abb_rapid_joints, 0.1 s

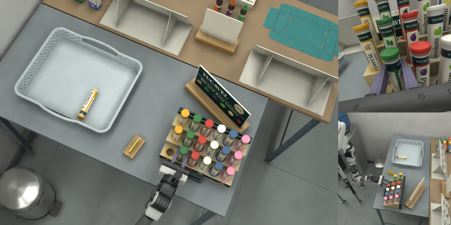R joints 101 19 -55 126 -136 56 -16, 692 -340 986, 96 -21 -16, -21 -98 0, 28. Torso joints 646. Base. Camera 244 -262 2494, 37 1 -93, 19 -98 7
MoveAbsJ [100.6,18.8,-55.4,125.8,-136.0,56.1,-16.1], vmax, fine, tool0;
g_MoveTo 28.0;
Set_torso [645.9];
Set_base [0.0,0.0,0.0];

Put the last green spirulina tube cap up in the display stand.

MoveAbsJ [100.7,18.6,-55.4,125.8,-135.8,56.1,-16.3], vmax, fine, tool0;
g_MoveTo 41.0;
Set_base [0.1,0.0,0.0];
